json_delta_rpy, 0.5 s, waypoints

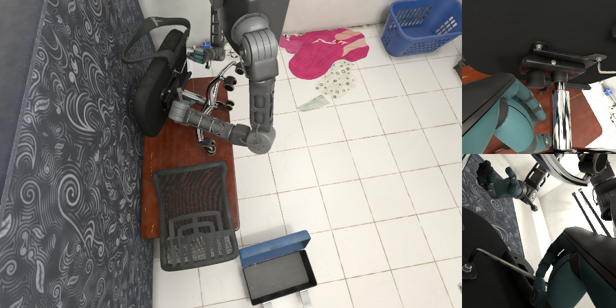R 231 -138 750, 89 -18 43, -6 86 50, 0, tips 17 38 107, 20 51 108, 7 45 63, -10 43 56. L 287 93 696, -69 -38 -62, -73 42 55, 22, tips 15 -28 124, 21 -66 126, 4 -66 125, -12 -66 122. Base. Camera 322 795 1839, -12 -32 -94, -95 32 1

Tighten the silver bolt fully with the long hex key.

{"right": {"position": {"x": -1.4, "y": -4.6, "z": -6.4}, "rotation": {"roll": 4.6, "pitch": -3.7, "yaw": 0.4}, "thumb": {"thumb_x": 3.2, "thumb_y": 18.3, "thumb_z": -12.1}, "index": {"index_x": 2.8, "index_y": -15.8, "index_z": -11.7}, "middle": {"middle_x": 0.0, "middle_y": 0.1, "middle_z": 0.8}, "ring": {"ring_x": 0.0, "ring_y": 0.0, "ring_z": -0.1}}, "left": {"position": {"x": 1.1, "y": 0.1, "z": 0.2}, "thumb": {"thumb_x": -0.1, "thumb_y": 0.3, "thumb_z": 0.1}, "index": {"index_x": 0.0, "index_y": 0.1, "index_z": 0.0}, "middle": {"middle_x": 0.0, "middle_y": 0.3, "middle_z": -0.8}, "ring": {"ring_x": 0.0, "ring_y": 0.6, "ring_z": 0.0}}, "base": {"forward": 0.0, "left": -0.1, "turn_left": 0.0}}
